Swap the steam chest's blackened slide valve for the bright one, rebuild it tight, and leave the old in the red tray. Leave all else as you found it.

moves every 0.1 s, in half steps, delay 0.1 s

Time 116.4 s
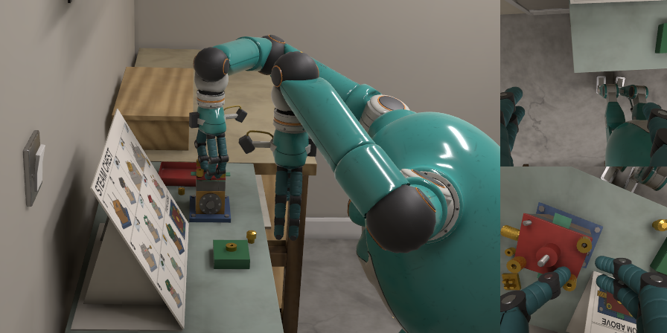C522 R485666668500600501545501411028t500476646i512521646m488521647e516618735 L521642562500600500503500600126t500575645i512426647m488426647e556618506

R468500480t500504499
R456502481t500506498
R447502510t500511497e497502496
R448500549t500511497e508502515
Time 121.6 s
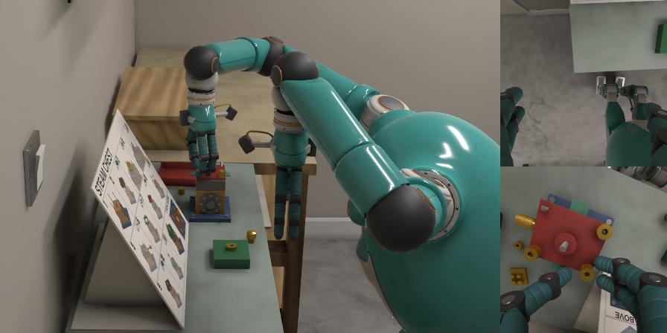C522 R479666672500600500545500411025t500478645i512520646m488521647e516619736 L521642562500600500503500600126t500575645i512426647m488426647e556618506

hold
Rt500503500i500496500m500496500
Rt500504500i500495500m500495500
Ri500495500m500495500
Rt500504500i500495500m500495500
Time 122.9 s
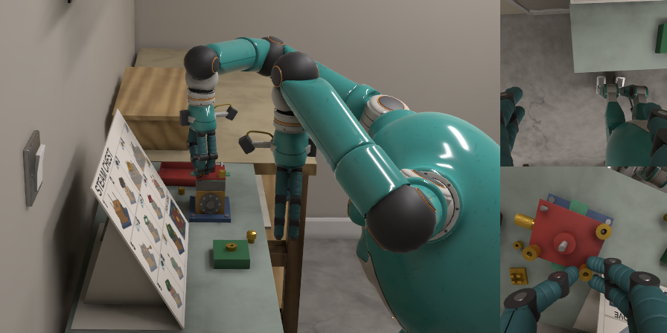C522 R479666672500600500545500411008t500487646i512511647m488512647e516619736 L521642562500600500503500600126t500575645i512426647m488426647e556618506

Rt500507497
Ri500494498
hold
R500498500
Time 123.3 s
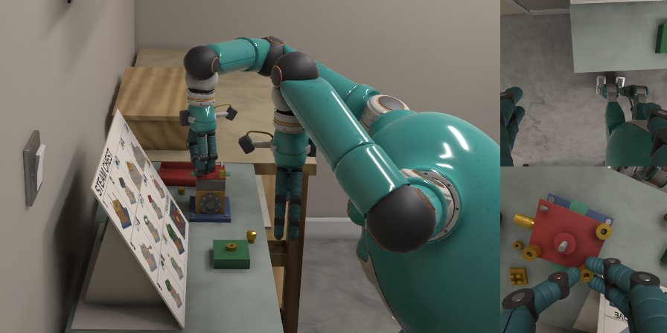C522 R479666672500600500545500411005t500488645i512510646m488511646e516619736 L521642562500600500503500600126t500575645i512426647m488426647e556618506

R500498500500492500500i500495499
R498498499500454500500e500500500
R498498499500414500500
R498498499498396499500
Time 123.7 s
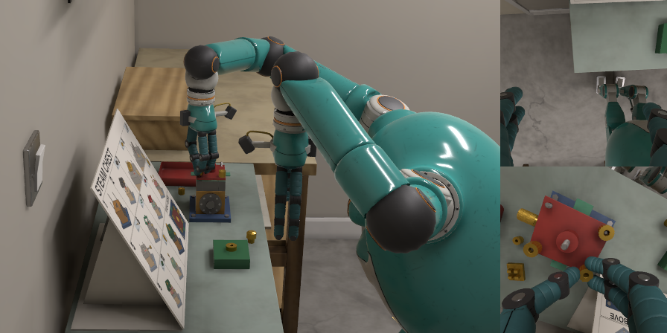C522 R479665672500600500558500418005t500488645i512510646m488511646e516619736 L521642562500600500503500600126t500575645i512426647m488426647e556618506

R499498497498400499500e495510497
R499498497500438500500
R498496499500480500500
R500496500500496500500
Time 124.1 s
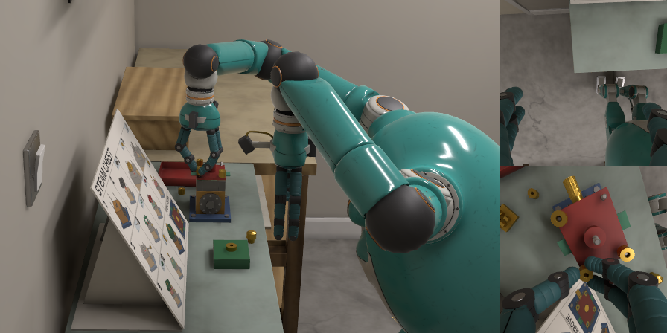C522 R479665672500600500596500470005t500488645i512509646m488511646e515621735 L521642562500600500503500600126t500575645i512426647m488426647e556618506

hold
R500500500
hold
hold
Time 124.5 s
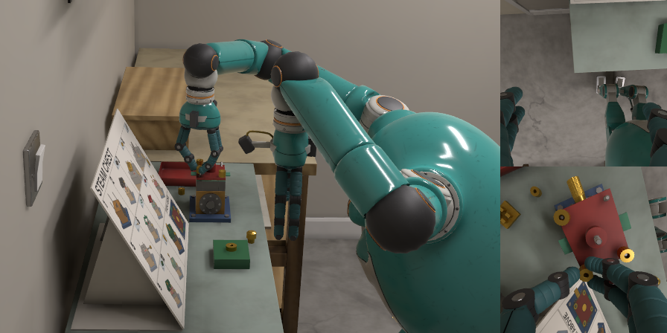C522 R479664672500600500596500472005t500488645i512509646m488511646e515621735 L521642562500600500503500600126t500575645i512426647m488426647e556618506

R500494500
R500486500
R502476501500502500500
R507468504500504500500
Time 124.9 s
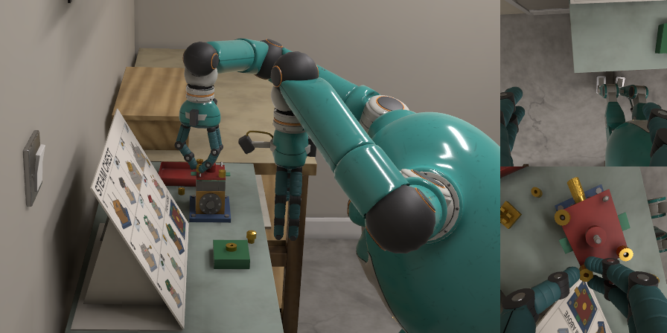C522 R479663672500600500596500472005t500488645i512509646m488511646e515621735 L521642562500600500503500600126t500575645i512426647m488426647e556618506

R523466512500514500500
R540468522500524500500
R552480530500532500500
R556500535501538498500e539488546
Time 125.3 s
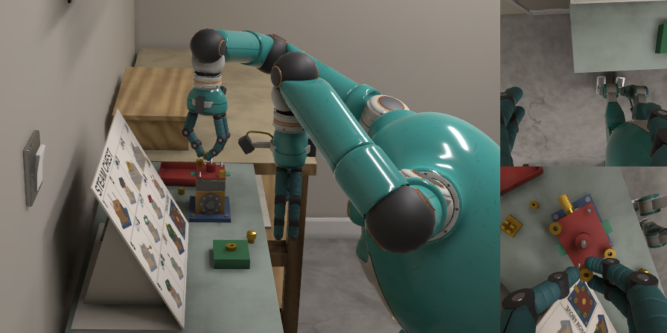C522 R484656674499600500593500462005t500488645i512509646m488511646e518618738 L520642562500600500503500600126t500575645i512426647m488426647e556618506

R559526541501548498500
R561550547501554498500
R553564549499556497500
R540568547498556499500
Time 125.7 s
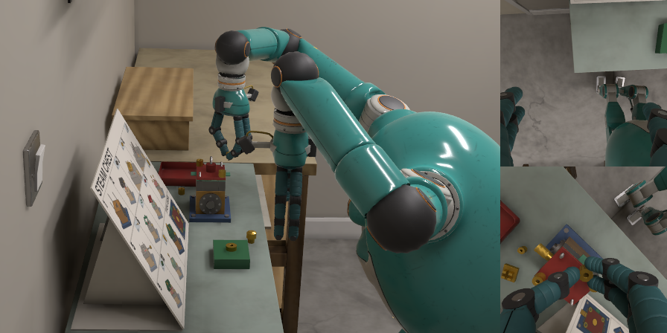C522 R497661683500600500574500433005t500488645i512509646m488511646e528618749 L521642562500600500503500600126t500575645i512426647m488426647e557618506

R525580546500554500500
R517588541501550498500
R509584534499542497500e527522526
R503570524498530499500e518516517
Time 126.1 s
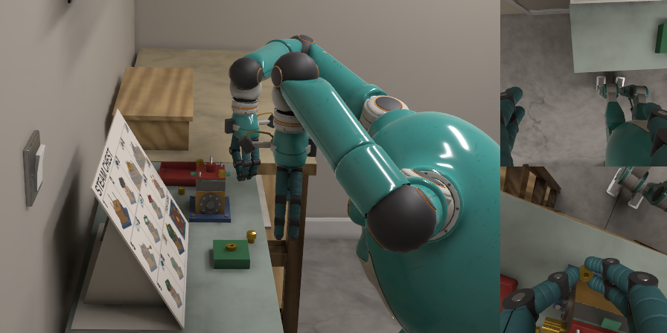C522 R503679693500600500541500409005t500488645i512509646m488511646e537624760 L521642562500600500503500600126t500575645i512426647m488426647e557618506

R501548512500516500500
R501528503
R500516500
R500512500
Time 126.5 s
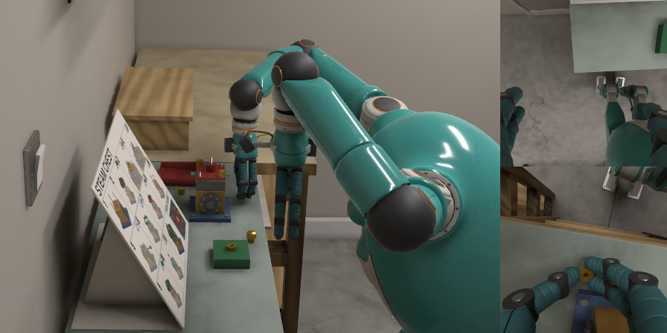C522 R503690696501600499527499404005t500488645i512509646m488511646e539627762 L521642562500600500503500600126t500575645i512426647m488426647e556618506

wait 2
Rt500506498i500496499m500496499
Rt500502499i500499499m500498499
Rt500499500i500501500m500501500
Rt500498500i500502500m500502500
Rt500497500i500504500m500503500
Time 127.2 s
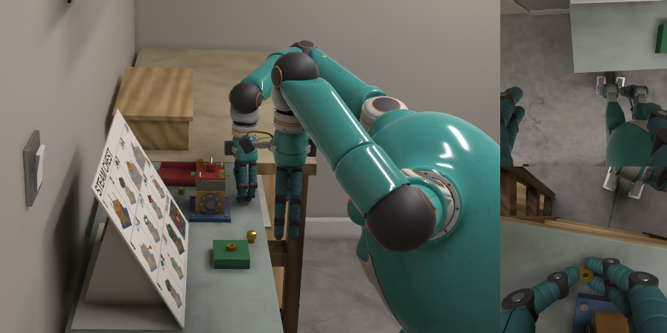C522 R503691696500600499528499404007t500486645i512510646m488512646e539627762 L521642562500600500503500600126t500575645i512426647m488426647e556618506

Rt500496500i500505500m500505500
Rt500494500i500509500m500507500
Rt500496500i500507500m500505500
Ri500504500
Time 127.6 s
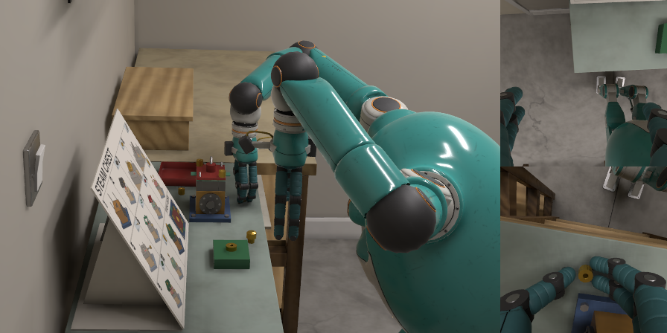C522 R503692696501600499528499404018t500482645i512516646m488518646e539627762 L521642562500600500503500600126t500575645i512426647m488426647e556618506

hold
hold
R500490500
R500482500
R499480502
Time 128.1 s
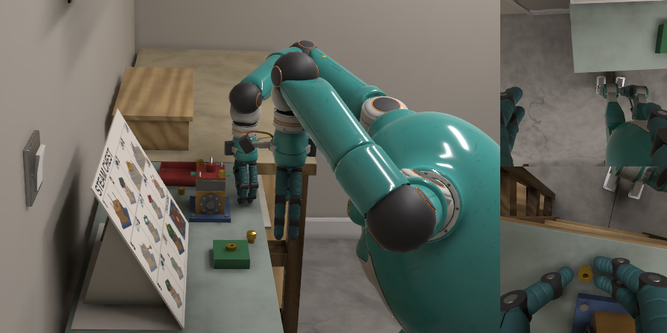C522 R503691696501600499528499404021t500480645i512519646m488519646e539627762 L521642562500600500503500600126t500575645i512426647m488426647e556618506

R499484502
R500490500
hold
hold
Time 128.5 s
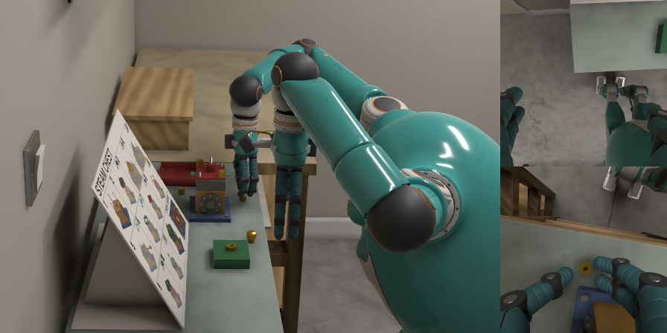C522 R503687696501600499528499404021t500480645i512519646m488519646e539626762 L521642562500600500503500600126t500575645i512426647m488426647e556618506

hold
R498480499500506500500t500498500i500502500m500502500
R499456497500514500500
R500434496500522500500
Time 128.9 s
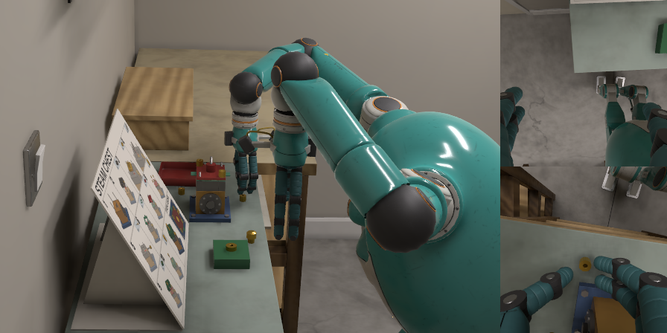C522 R503684696500600499525499403023t500479645i512520646m488520646e539625762 L521642562500600500503500600126t500575645i512426647m488426647e556618506

R499424493501530498500
R491434491501538498500e492472485
R484446487503546499500
R472446485502560501500
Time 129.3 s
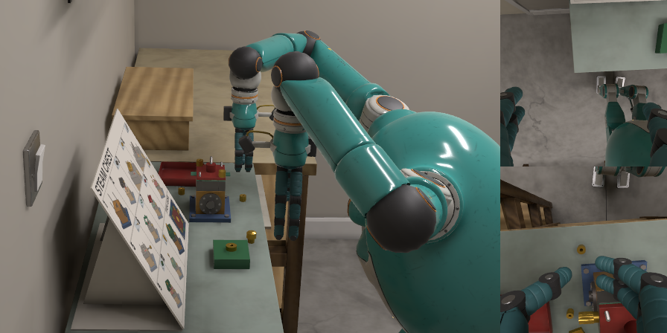C522 R502669694501600499500499400025t500478645i512521646m488521646e539620760 L521642562500600500503500600126t500575645i512426647m488426647e556618506

R458442482502572501500
R442448480502576501500
R431462481502572501500e463476455
R434480483502558501500
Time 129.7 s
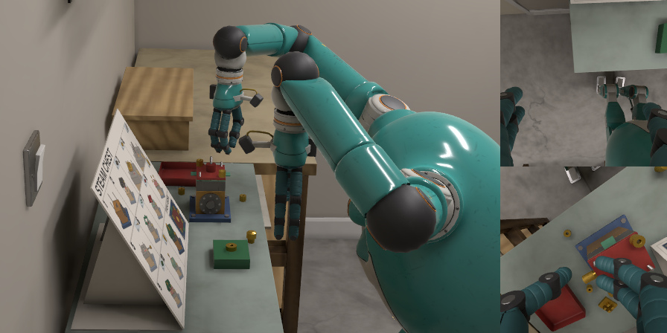C522 R492658690500600500449500414025t500478645i512521646m488521646e533615753 L521642562500600500503500600126t500575645i512426647m488426647e556618506

R442496485502544501500
R453520490501534503500
R463538493499526502500
R480544496499514502500
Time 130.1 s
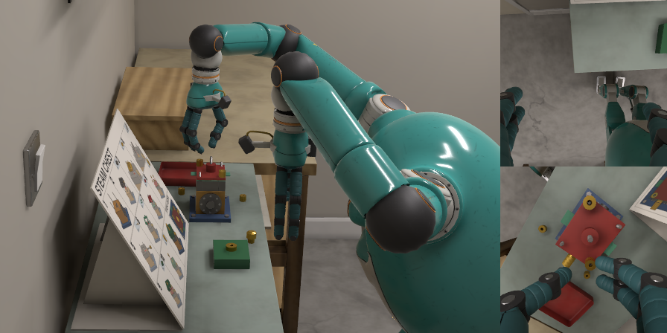C522 R480659688500600500424500435025t500478645i512521646m488521646e526614745 L521642562500600500503500600126t500575645i512426647m488426647e556618506

R494538499
R502524501
hold
R500500500
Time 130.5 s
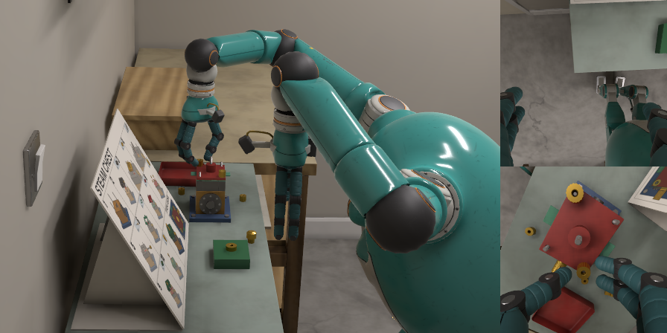C522 R478666687500600500422500438025t500478645i512521646m488521646e524617745 L521642562500600500503500600126t500575645i512426647m488426647e556618506

hold
R501500498
R504502488
R506502476
R493500471
R479500475e482494474
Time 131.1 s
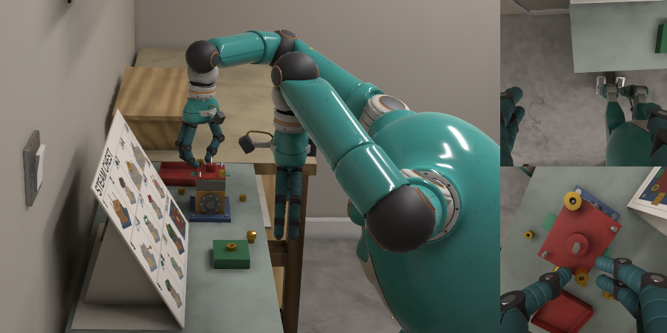C522 R479666685500600500422500438025t500478645i512521646m488521646e523617744 L521642562500600500503500600126t500575645i512426647m488426647e556618506

R475500496
R477500517t500501500
R473502529
R473504542t500506499
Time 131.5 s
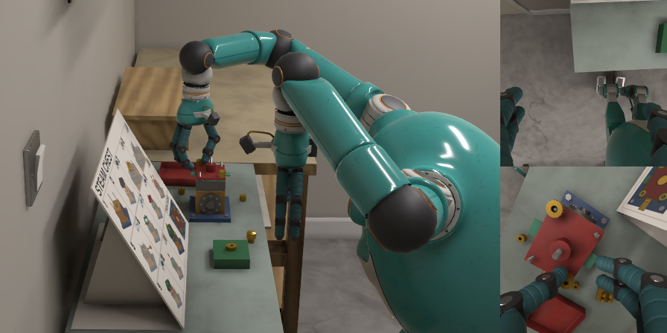C522 R476665682501600499422500438030t500473646i512521646m488521646e521616741 L521642561500600500503500600126t500575645i512426647m488426647e557618506

R499508561t500511498
R535506565500498500500t500512498
R543498535t500503499
R531498497t500499500
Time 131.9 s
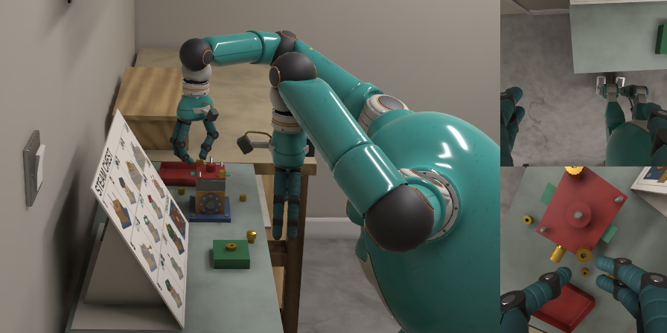C522 R477666693500600500421500438024t500479645i512521646m488521646e526618748 L520642562500600500503500600126t500575645i512426647m488426647e556618506

R524500477
R522500464i500490498
R495500447i500485497e469490460
R463500434i500486497e453492440
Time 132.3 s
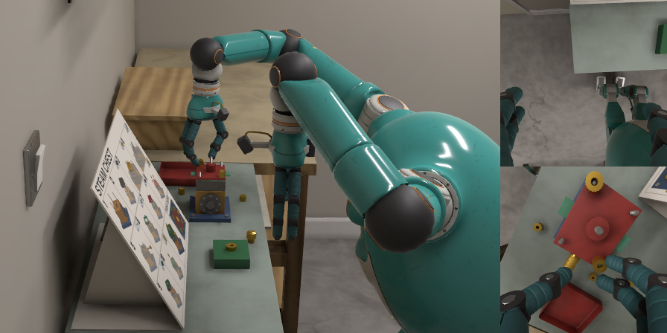C522 R481666690500600500421500438029t500479645i512529648m488521646e527617749 L520642561500600500503500600126t500575645i512426647m488426647e556618506

R460502460i500496499e465498456
R470502502i500502501
R472500526
R475502539t500509498
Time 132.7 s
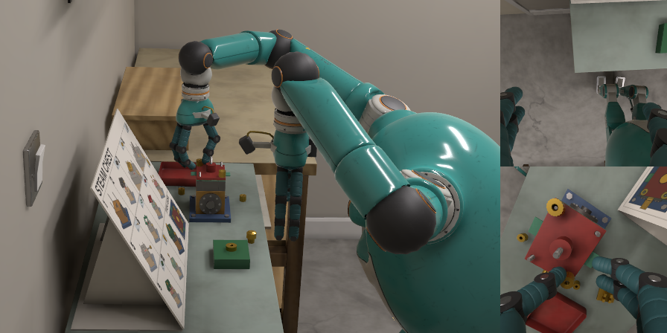C522 R476666682501600500422501438032t500471647i512518646m488521646e521616741 L521642561500600500503500600126t500575645i512426647m488426647e556618506

R501502553t500513497
R537500561t500511498
R544498535t500502500
R529500497t500498501
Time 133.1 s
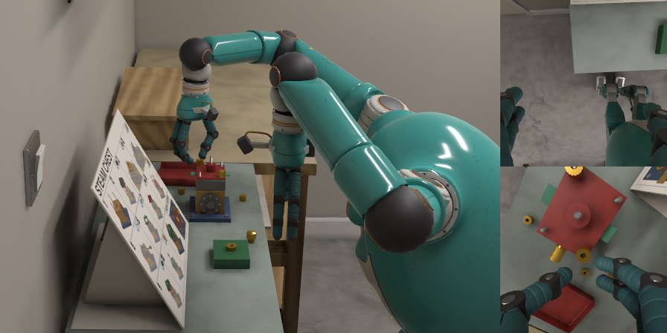C522 R477666693500600500422500438023t500480645i512520647m488521646e527618748 L520642561500600500503500600126t500575645i512426647m488426647e556618506

R522502476
R522502464i500490498
R496500445i500486497e470490463
R465500435i500487497
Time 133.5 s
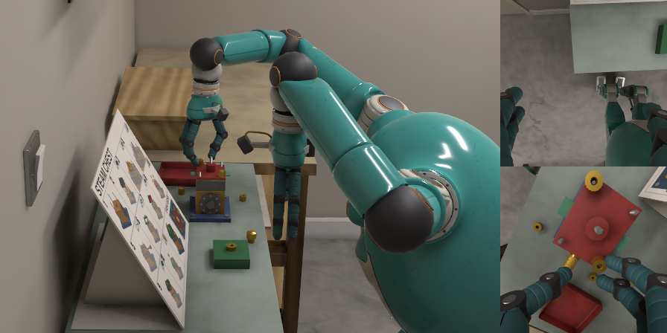C522 R481666690500600500421500438029t500479645i512529648m488521646e527617749 L520642561500600500503500600126t500575645i512426647m488426647e556618506

R460502460i500496499
R470502502i500501501
R472500526i500503501
R475502539t500509498
